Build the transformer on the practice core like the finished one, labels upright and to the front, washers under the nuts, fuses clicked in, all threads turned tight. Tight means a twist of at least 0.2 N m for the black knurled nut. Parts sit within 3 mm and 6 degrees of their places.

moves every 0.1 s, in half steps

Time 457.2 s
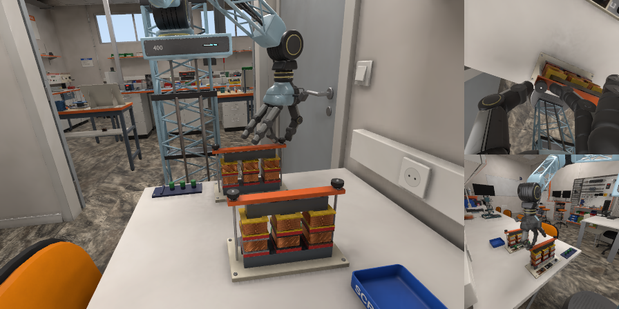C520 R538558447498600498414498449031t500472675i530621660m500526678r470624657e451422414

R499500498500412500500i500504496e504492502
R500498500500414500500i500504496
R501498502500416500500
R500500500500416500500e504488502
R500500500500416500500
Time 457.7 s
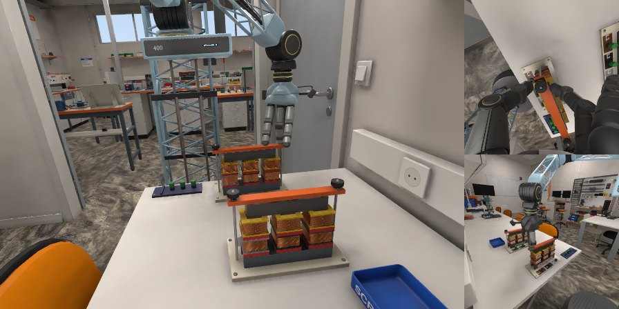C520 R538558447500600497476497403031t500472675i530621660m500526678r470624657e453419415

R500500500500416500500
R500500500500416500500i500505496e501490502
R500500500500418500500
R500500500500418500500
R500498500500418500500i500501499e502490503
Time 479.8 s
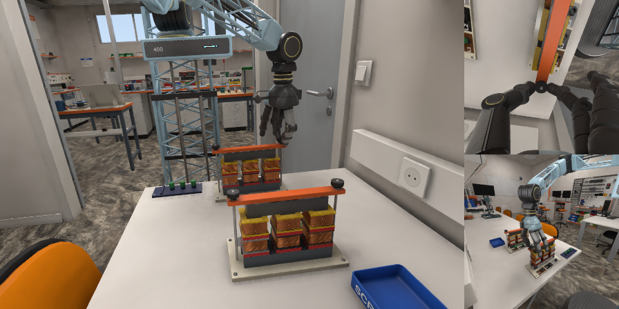C520 R538560447500600502478498598019t500477675i530595677m500519677r470595677e443434413

R497500499501584502500e483516497
R498498501500582500500
R498498501500582500500e484518499
R498500501500582500500
R498500501500582500500
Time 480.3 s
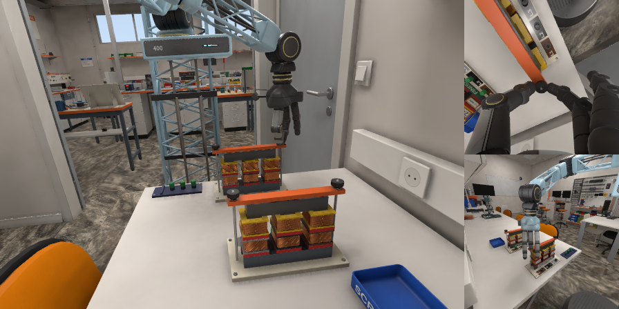C520 R538560447502600502552497585019t500477675i530595677m500519677r470595677e440438412

R498498501500562500500e487514499
R498498501500530500500
R498500501500508500500
hold
hold
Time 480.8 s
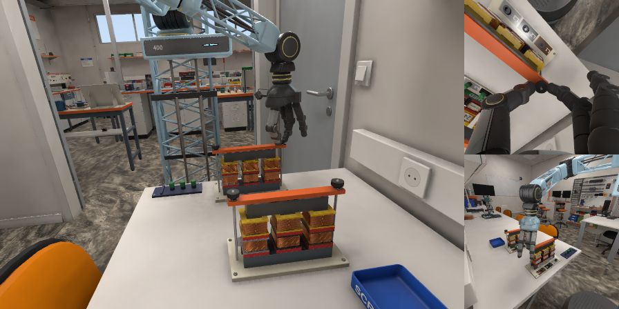C520 R538560447502600502569498572019t500477675i530595677m500519677r470595677e439440412

R498498501500496500500t500505499m500493498
R498498501500492500500t500499500m500499500
R498498501500478500500m500501500
R498500501500460500500
R498500501500440500500t500499500
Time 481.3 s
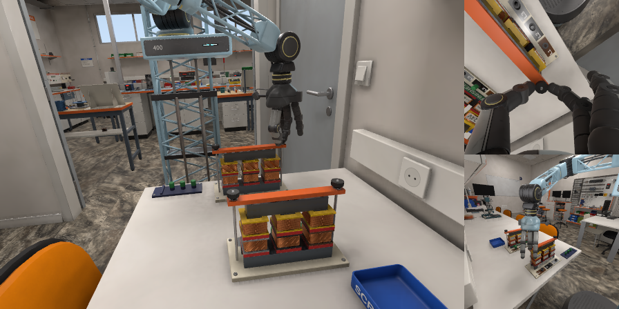C520 R538560447502600502552498586023t500475675i530595677m500522678r470595677e440438412

R500498500500426500500m500500499e510484500
R500498500500418500500t500497500m500502500
R500498500500418500500
R500498500500418500500t500498500i500512493m500503500r500512493e514488503
R500498500500418500500i500517491m500503500r500519490
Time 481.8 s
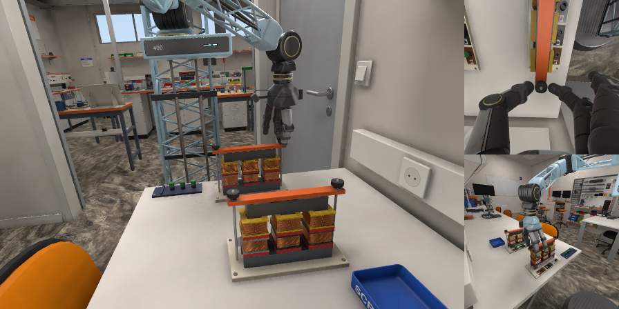C520 R538559448500600502479498598028t500473676i530600674m500524677r470600674e443434412

R500500500500418500500i500521487r500520488
R499498498500416500500t500499500i500516489r500517488
R498500501500416500500i500513490r500507494e510488500
R500498500500416500500i500509493r500507495
R500498500500416500500i500506495
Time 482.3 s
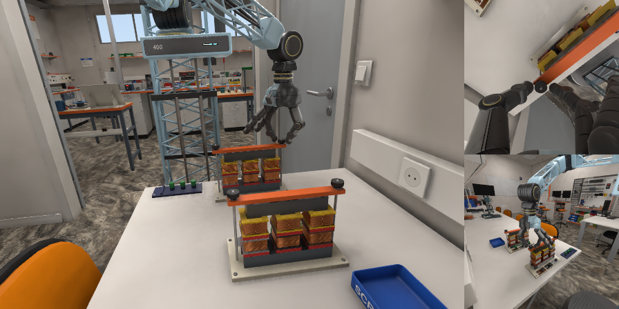C520 R538559447498600501417498555030t500472676i530623659m500525678r470617664e446430413

R500500500500416500500r500506495e508488502
R500500500500416500500r500507494
R499500498500416500500
R500498500500416500500
R500498500500416500500e509488503
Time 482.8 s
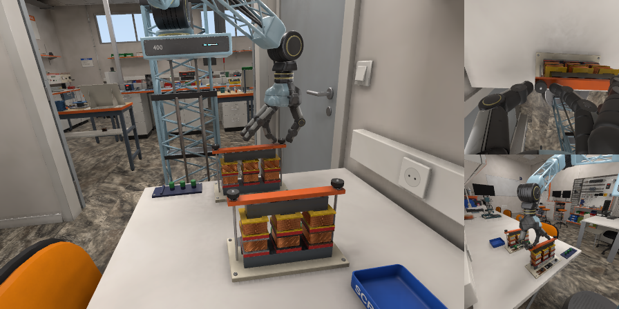C520 R538559447497600500402497481030t500472676i530624657m500525678r470624657e450426414

R500498500500416500500
R499500498500416500500
R500500500499416498500e504488502
R500500500500416500500
R497500499500416500500
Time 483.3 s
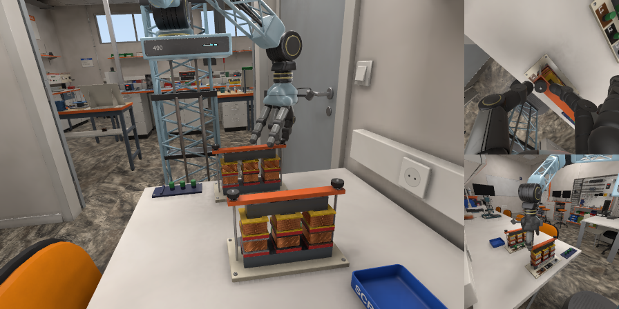C520 R538559447499600498444497417030t500472676i530624657m500525678r470625657e451422414

R500500500500416500500e504488502
R501498502500416500500
R500498500500416500500
R500500500500416500500e504490502
R500500500500418500500
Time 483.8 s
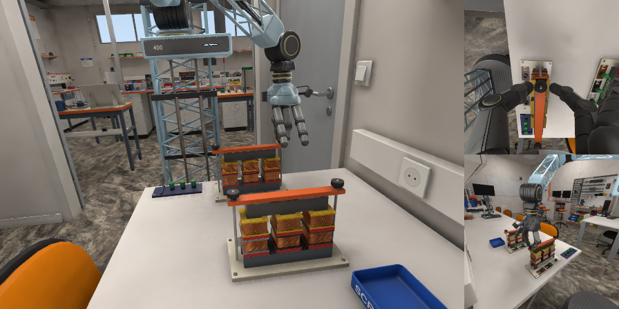C520 R538559447501600497519497402030t500472676i530624657m500525678r470625657e453419415

R500500500500418500500
R500500500500418500500e505490504
R500500500500420500500
R499500498500420500500
R500498500500420500500e501492502
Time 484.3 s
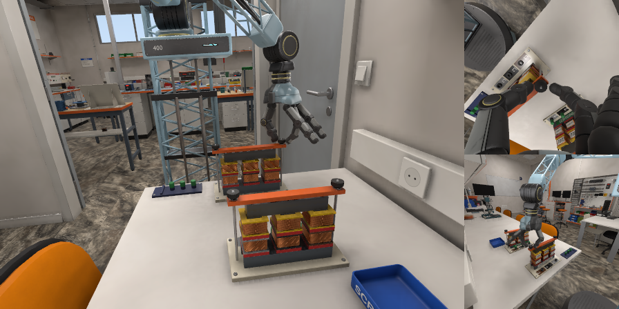C520 R538559447502600498581497441030t500472676i530624657m500525678r470625657e454415416

R501498502500420500500
R500500500500426500500
R500500500500454500500
hold
hold
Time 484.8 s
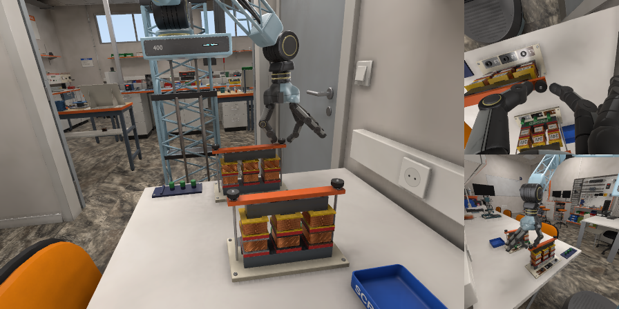C520 R539559447503600499598497480030t500472676i530624657m500525678r470625657e455414416

Rm500501500
R499500498500504500500t500503500m500497500
R499502498t500504500
R500504500500506500500t500504500m500496500
R500502500500508500500t500504500m500496500
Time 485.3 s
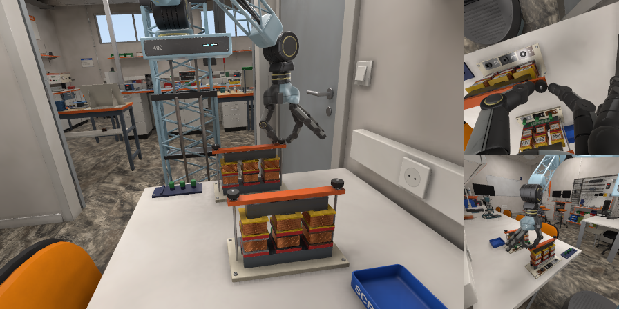C520 R538559447503600499597497476024t500475676i530624657m500522678r470625657e455414416

R500500500500522500500t500504500
R500500500500540500500t500499500m500496500e496510498
R500500500500560500500t500506498i500498502m500491497r500499501
R500500500500576500500t500516494i500493506m500477490r500496504
R498500501500582500500t500526488m500465481r500492507e495512496
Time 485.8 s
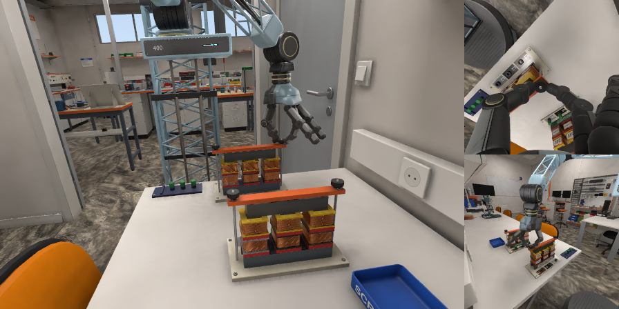C520 R538560447502600498574497433018t500477675i530621660m500518677r470622659e454416416

R500500500500582500500t500525489i500492506r500491507
R500500500500582500500t500525489i500492506m500466483r500492506e495516496
R500498500500582500500t500524490i500492506m500467484r500492506
R500498500499584498500i500492505r500492505
R502498499499584498500i500492505r500492505e496514498
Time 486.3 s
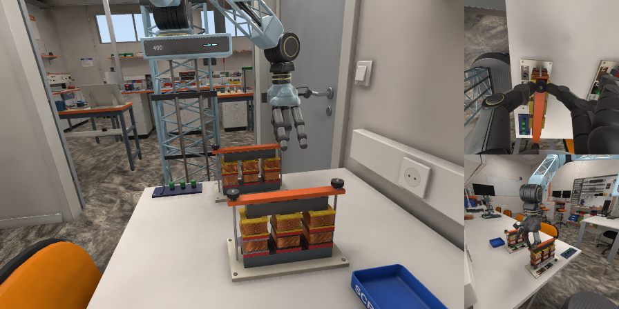C520 R538560447500600497507497400017t500478675i530609669m500518677r470609669e453419415

R502498499500584500500i500492505m500468484r500493504
R502498499500586500500t500523490i500492505r500492504e492518496
R502500499500586500500t500523491i500492504m500469485r500492504
R501498497500586500500t500522491m500470485r500493504
R501498497500586500500r500494503e491514497
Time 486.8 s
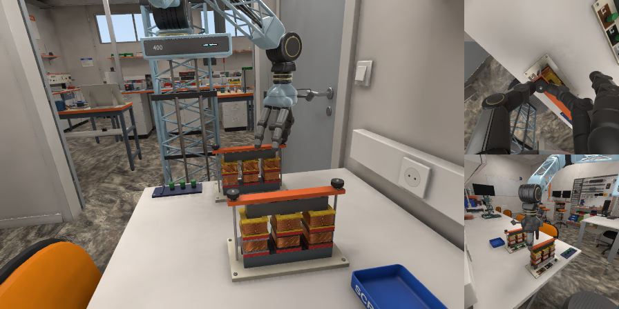C520 R538560447498600498434497425017t500478675i530598675m500518677r470599675e451423414

R501500497500586500500i500496502m500470486r500495502
R501498497500586500500
R501498497500588500500e492514498
R501500497498584501500
R499498496499556498500t500520491m500471486
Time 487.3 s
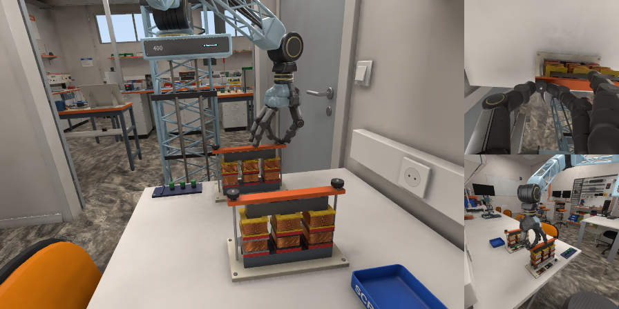C520 R538560448497600500400497491017t500478675i530595677m500518677r470594676e449427414

Rt500520492m500472487e492506498
R499500496500504500500
hold
R499498496498504501500
R499498496500532500500
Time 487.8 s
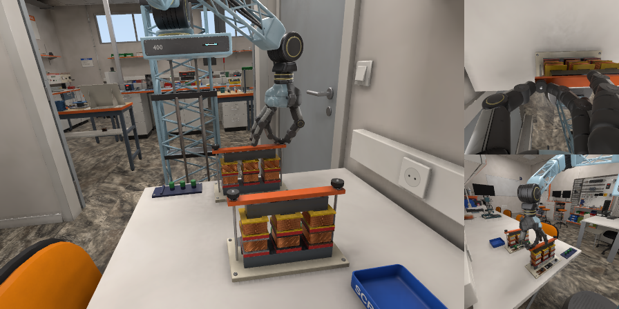C520 R538560448497600500400497498018t500478675i530595677m500518677r470594676e449428413

R499500496500564500500e489512498
R499500496500574500500
R498500494500548500500
R497500492498520501500
Rt500518493m500474488
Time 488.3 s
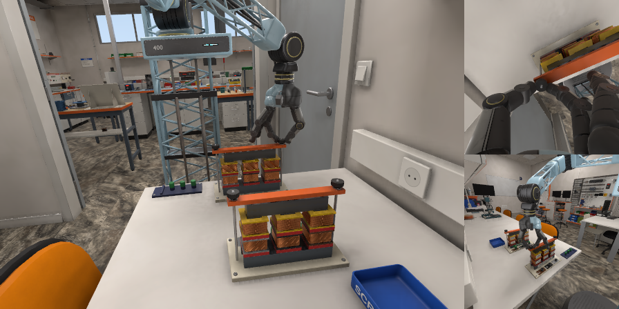C520 R539560448498600501407497538016t500478675i530595677m500518677r470594676e448430413

Rm500475488
Rt500513496m500482493
Rt500504499m500494498
Rt500499500m500500501
R494500492m500501500
Rt500500499
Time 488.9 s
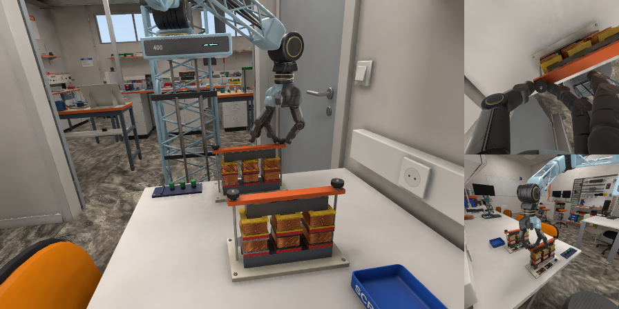C520 R538560448498600501408497539022t500475676i530595677m500520678r470594676e448430413

Rt500500499m500500499
Rt500498499m500502499
Rt500497499m500503499
Rm500503499
Rm500502500
Rt500500501i500515492m500502501r500514493
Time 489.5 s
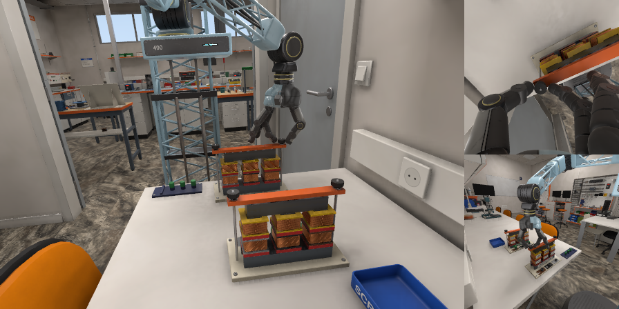C520 R538560447497600501408497539028t500472675i530595677m500523677r470594676e447429413

Rt500500501i500520488m500502501r500520489
Ri500521487m500502501r500522487
Ri500516489r500516489
Ri500512491r500512491
Ri500507494
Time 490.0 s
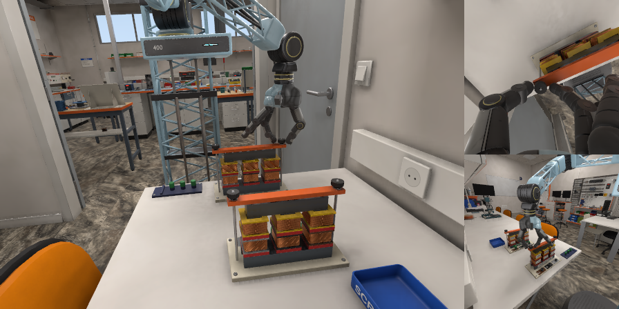C520 R538560447497600501408497538030t500472676i530621660m500525678r470620661e447429413

R500500500500496500500r500505496
R500500500500490500500i500502498
R500498500500476500500i500505496
R500498500500458500500
R500498500500436500500i500503497e503494501
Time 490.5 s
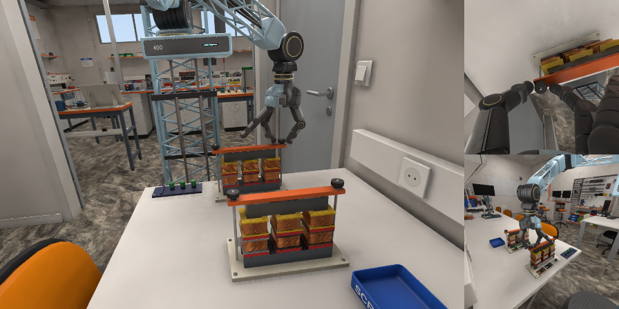C520 R538559447497600500402497521030t500472676i530624657m500525678r470624658e448428413

R500500500502422499500
R500500500502416499500
R499498498499416498500
R500498500499414498500e507484503
R500498500500414500500
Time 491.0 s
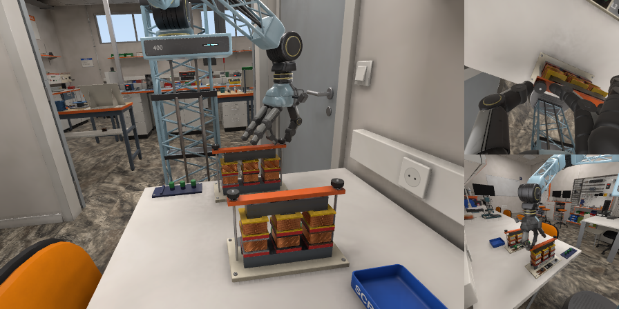C520 R538559447498600498415498448030t500472676i530625657m500525678r470624658e450425414

R499500498500416500500e507488503
R500500500500416500500
R500498500500414500500e504488502
R500496500500414500500
R500498500500416500500
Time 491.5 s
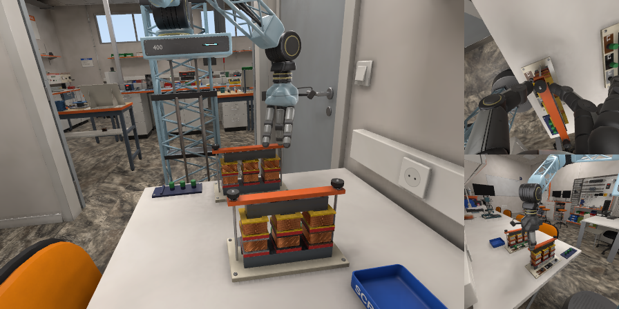C520 R538559447500600498477498403030t500472676i530625657m500525678r470624658e452421415

R500500500500418500500e508488504
R501500502500418500500
R500500500500418500500
R500498500500418500500e501490502
R500498500500420500500
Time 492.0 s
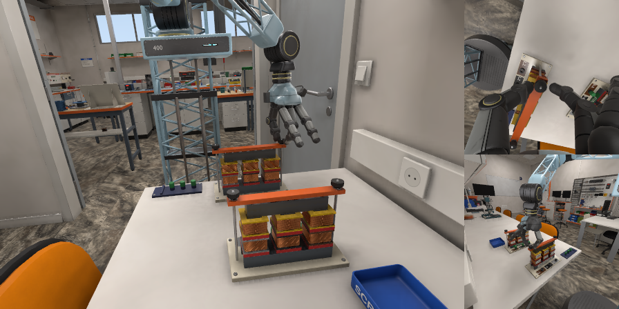C520 R538559447501600498551497414030t500472676i530625657m500525678r470624658e453417415

R500500500500442500500
R500500500500474500500
hold
hold
R498502501
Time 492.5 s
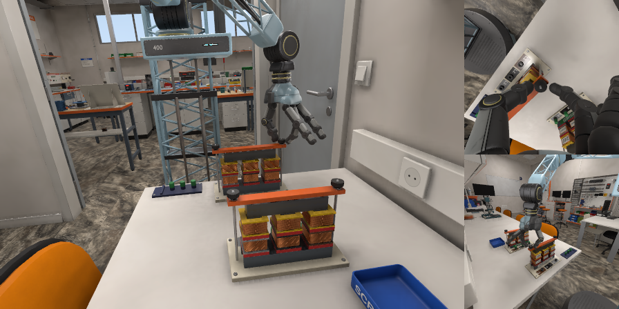C520 R538559447502600498572497430030t500472676i530625657m500525678r470624658e454416416

R498504501
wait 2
R500500500
hold
Rt500501500m500499500
Rt500505500m500495500
hold
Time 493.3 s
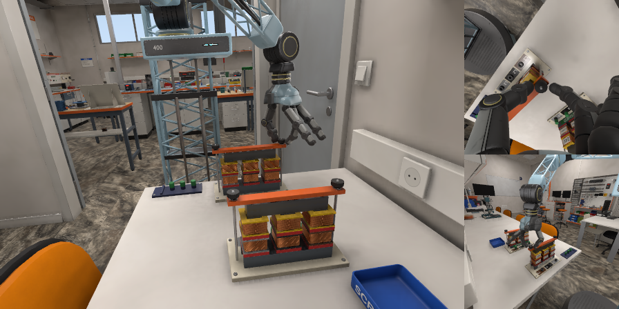C520 R538560447502600498571497430028t500473676i530625657m500524678r470624658e454417416

Rm500495500
Rt500505500m500496500
Rt500507498i500498502m500489496r500499500
Rt500517493i500493506m500475488r500497503
Rt500523489m500466482r500493506
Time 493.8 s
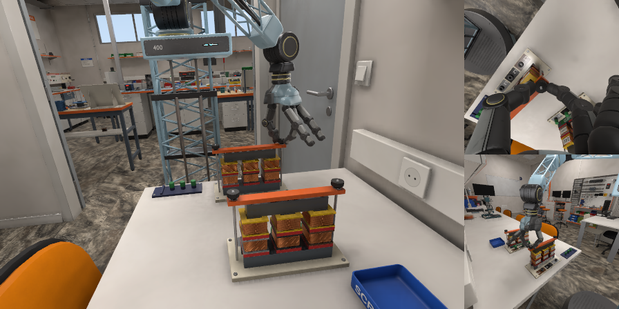C520 R538560447502600498571497430017t500478675i530621660m500519677r470620661e454417416

Rt500520491i500492506m500470485r500492506
Rt500520492i500492506m500470486r500491507
Ri500492506r500493505
Ri500492505m500469486r500493505
Ri500492505r500496502
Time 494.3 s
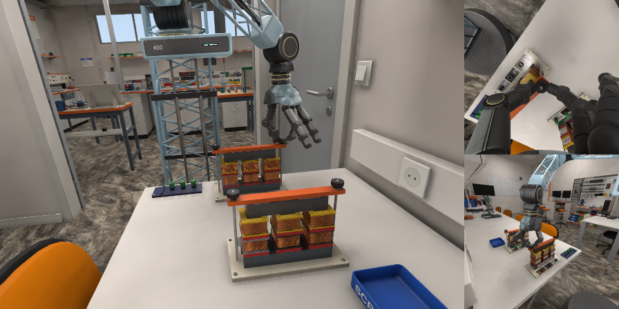C520 R538560447502600498571497430017t500478675i530609669m500518677r470609669e454417416

Ri500492505m500470486r500497502
Ri500492505m500471486r500498501
R500498500500514500500t500519492i500492505m500472487r500495503
R500498500500540500500t500518493i500493503m500473488r500496502
R500498500500546500500i500496502r500496502e496510498
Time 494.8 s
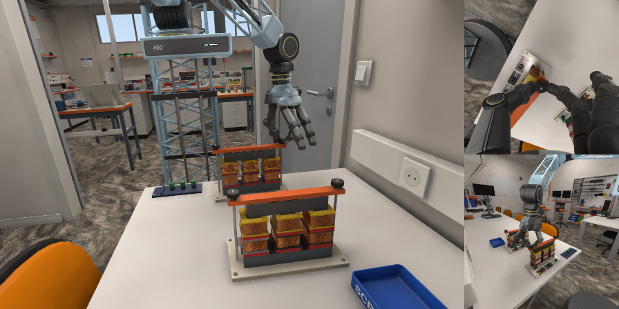C520 R538560447502600498558497419018t500478675i530598675m500519677r470603673e454417416

R500498500500526500500i500497501m500473488r500497501
Rt500518493i500497501m500474488r500496502
R503500501500502500500
Rt500517493m500475489r500496502
R503498501500520500500
R503498501500554500500
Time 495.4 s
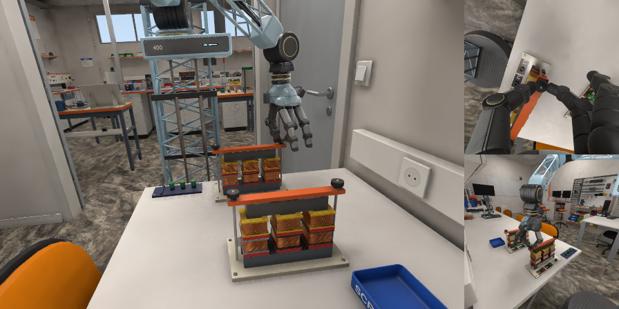C520 R537560447501600498544497410017t500478675i530594676m500518677r470598675e453418415

R503498501500576500500r500498501e492512496
R506498501499560498500m500478490r500498501
R508498502499528498500t500516494m500479491
hold
hold
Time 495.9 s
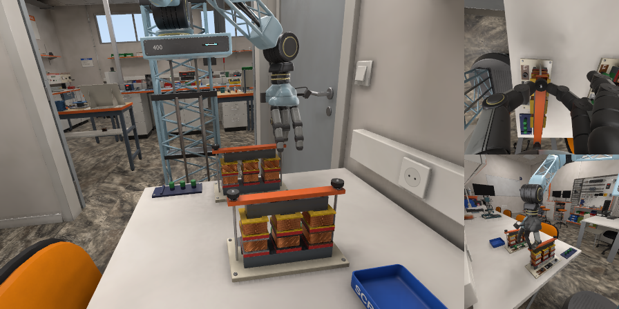C520 R537560447500600497512497401017t500478676i530594676m500518677r470596676e452420415

Rt500514495m500481492
Rt500506498m500491497
Rt500500499m500500501
R507498500t500499500m500501500
R504498499
Rt500500499m500501499
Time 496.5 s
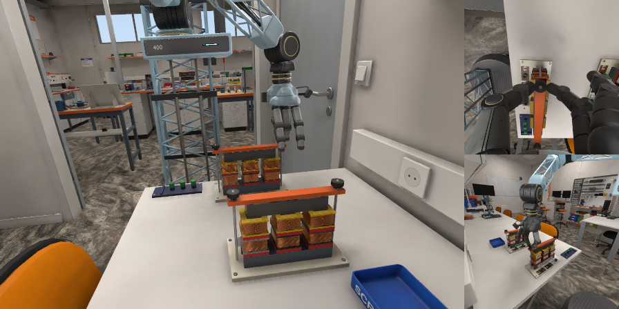C520 R538559447501600497512497401022t500475676i530594676m500519678r470596676e452420415

Rt500499500m500502500
R500492500t500496500m500504500
R500478500t500496500
R482466498500498500500
R445464494500492500500t500499500i500514493m500503500r500513493
R408470490500486500500t500501500i500517491r500520488e412458507
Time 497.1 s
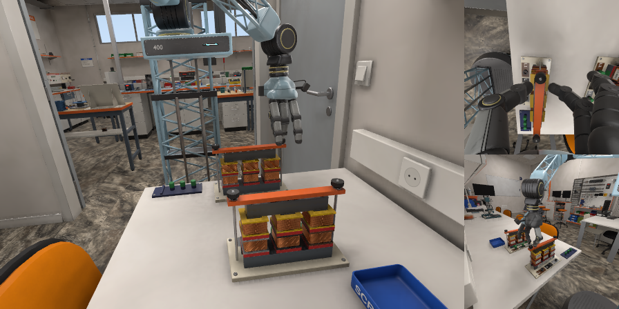C520 R533553446501600497514497401029t500471676i530597675m500524678r470598675e447414416

R382480487500480500500t500501500i500517490r500520487e390462510
R370488485501476502500i500516489r500515490
R368492484501474502500i500514490m500501500r500511491
R369498486501474502500i500511492r500508494e388460528
R373502485501476502500i500506495e391468532
